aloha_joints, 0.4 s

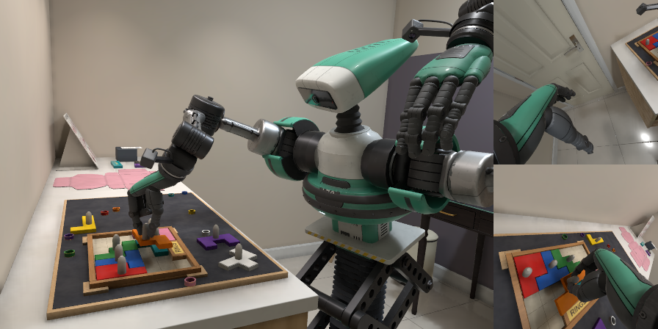R joints 125 20 -109 84 81 -104 124, 594 -121 84, 0 0 -100, 40 -92 0, 4, tips 15 33 124, 17 58 125, 7 45 63, -10 43 56, -22 41 51. L joints 109 81 -40 116 94 -108 33, 402 349 308, 0 0 -100, -100 0 0, 96, tips 15 12 123, 21 -106 124, 4 -106 125, -13 -107 122, -28 -104 102. Torso joints 156. Base. Camera 902 573 348, -63 -76 -16, -77 63 4
[1.902, 1.419, -0.699, 2.017, 1.638, -1.892, 0.576, 1.00, 0.015, 0.012, 0.123, 0.021, -0.106, 0.124, 0.004, -0.106, 0.125, -0.013, -0.107, 0.122, -0.028, -0.104, 0.102, 2.179, 0.358, -1.894, 1.470, 1.405, -1.807, 2.167, 0.04, 0.015, 0.033, 0.124, 0.017, 0.058, 0.125, 0.007, 0.045, 0.063, -0.010, 0.043, 0.056, -0.022, 0.041, 0.051, 0.156, 0.000, 0.000, 0.000]

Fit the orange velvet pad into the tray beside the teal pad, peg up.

[1.901, 1.420, -0.700, 2.018, 1.638, -1.891, 0.576, 1.00, 0.015, 0.012, 0.123, 0.021, -0.106, 0.124, 0.004, -0.106, 0.125, -0.013, -0.107, 0.122, -0.028, -0.104, 0.102, 2.143, 0.318, -1.893, 1.449, 1.392, -1.793, 2.193, 0.00, 0.017, 0.043, 0.121, 0.018, 0.048, 0.121, 0.007, 0.045, 0.063, -0.010, 0.044, 0.056, -0.021, 0.040, 0.052, 0.157, 0.000, 0.000, 0.000]
